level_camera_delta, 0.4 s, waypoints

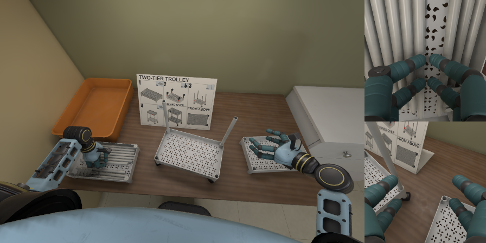R 309 505 255, -39 50 77, 89 -1 45, 70, tips 19 -43 131, 19 43 131, -19 43 131, -19 -43 131. L -397 696 231, -1 99 -14, -7 -14 -99, 3, tips 19 13 130, 19 -7 128, -19 -7 128, -19 11 130. Base. Head 8 56. Camera 750, 0 83 56, 100 0 0

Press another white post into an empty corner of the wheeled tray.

R500500500500500500499t500500500i500500500m500500500r500500500 L500502490501500500513t500502501i500488504m500487504r500503501 B500500500
